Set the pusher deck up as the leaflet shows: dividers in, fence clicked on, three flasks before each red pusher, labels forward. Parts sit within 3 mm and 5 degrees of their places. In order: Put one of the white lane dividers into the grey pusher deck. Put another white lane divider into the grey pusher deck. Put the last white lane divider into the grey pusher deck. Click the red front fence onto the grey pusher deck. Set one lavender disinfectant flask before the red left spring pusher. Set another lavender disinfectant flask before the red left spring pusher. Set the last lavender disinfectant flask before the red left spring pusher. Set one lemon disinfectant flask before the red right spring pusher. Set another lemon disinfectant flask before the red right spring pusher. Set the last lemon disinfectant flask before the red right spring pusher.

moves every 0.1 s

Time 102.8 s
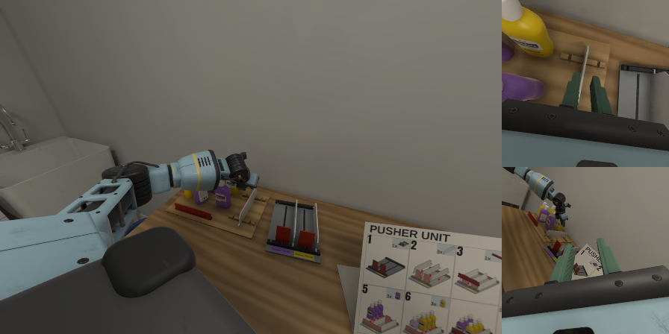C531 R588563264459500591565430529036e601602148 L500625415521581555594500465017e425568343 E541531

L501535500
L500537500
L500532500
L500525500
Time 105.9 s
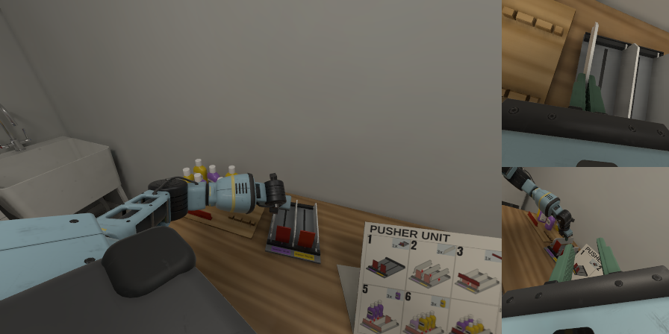C531 R589563264459500591565430529036e601602148 L529636396515581557597499476003e447580343 E541531

L501508500
L501509500
L501509500
L501509500500499500500
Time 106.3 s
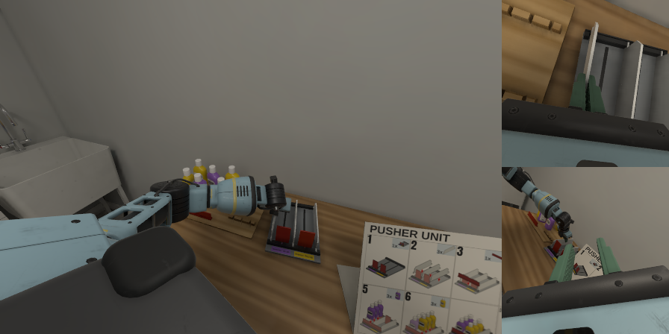C531 R589563264459500591565430529036e601602148 L529639396515581557597499476003e448581343 E541531

L500508500
L500508500
L500508500
hold
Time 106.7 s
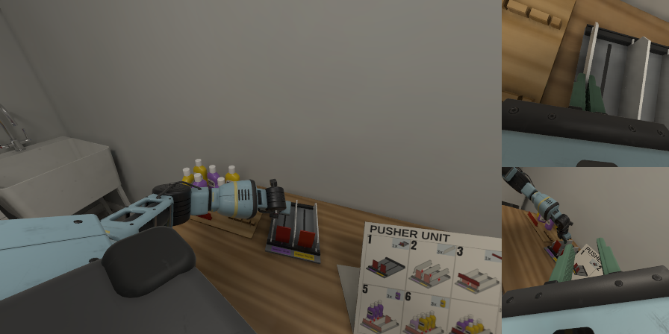C531 R589563264459500591565430529036e601602148 L529643396514581557597499477003e449583342 E541531

hold
hold
L500501500500500500517
hold
hold
